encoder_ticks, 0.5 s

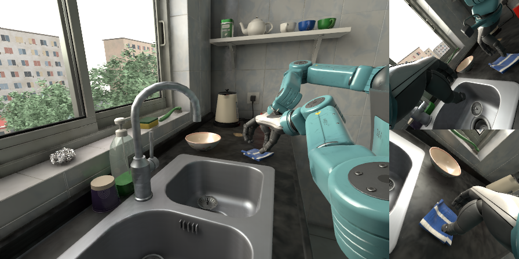R joints 114 39 -112 126 -125 90 -59, 494 -186 59, 0 1 -100, 86 -51 -1, 56, tips 15 12 124, 21 82 125, 4 82 125. L joints 79 41 -78 137 18 -67 66, 484 24 130, 39 -26 -88, -73 50 -47, 44, tips 15 -17 125, 21 -76 125, 4 -75 125. Torso joints 206. Camera 439 638 349, 37 -89 -28, -93 -38 -2
3340,2493,769,3479,629,3073,1378,56,15,12,124,21,82,125,4,82,125,2948,2513,1163,3607,2253,1285,2795,44,15,-17,125,21,-76,125,4,-75,125,206

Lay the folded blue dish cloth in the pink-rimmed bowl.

3290,2462,751,3451,600,3087,1443,41,15,23,124,21,73,125,4,77,125,2948,2513,1163,3606,2253,1285,2795,44,15,-17,125,21,-76,126,4,-75,125,206
